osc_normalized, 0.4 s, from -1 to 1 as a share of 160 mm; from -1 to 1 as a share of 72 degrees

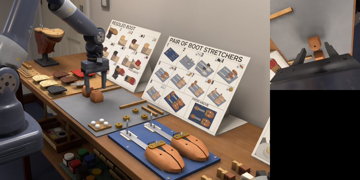R 481 80 61, 0 0 -100, -100 5 0, 67. Base. Camera -248 -1079 577, 59 72 -36, 78 -63 2

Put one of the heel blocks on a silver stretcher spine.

[-0.005, 0.003, -0.166, 0.000, 0.000, 0.000, -0.22, 0.000, 0.000, 0.000]
